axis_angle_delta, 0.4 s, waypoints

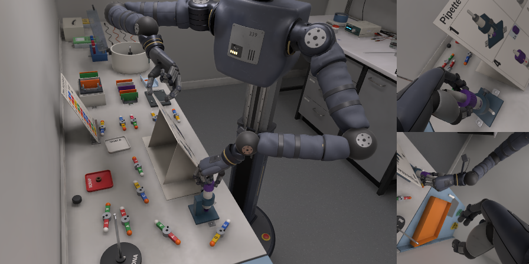R 462 -84 446, 77 28 -58, -46 87 -20, 37, tips 15 20 124, 24 72 126, 6 73 125, -10 40 66, -22 39 60. L 406 88 149, 0 1 -100, -47 88 1, 28, tips 15 -25 125, 24 -68 126, 6 -68 126, -10 -42 56, -22 -41 51. Base. Camera 1081 496 902, -68 -47 -57, -60 80 6

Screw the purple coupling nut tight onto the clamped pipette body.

right position: 0.0 0.0 0.0; gripper: 3.7; thumb: 0.0 0.0 0.0; index: 0.0 0.0 0.0; middle: 0.0 0.0 0.0; ring: 0.0 0.0 0.1; little: 0.0 0.0 0.0
left position: 0.0 0.0 0.1; rotation: -0.01 0.01 -1.00 41.7; gripper: 1.3; thumb: 0.3 -3.0 -1.1; index: -0.3 1.6 -0.5; middle: -0.1 1.5 -0.6; ring: -0.1 -0.1 -0.1; little: 0.0 -0.1 0.0
base: 0.0 0.0 0.0
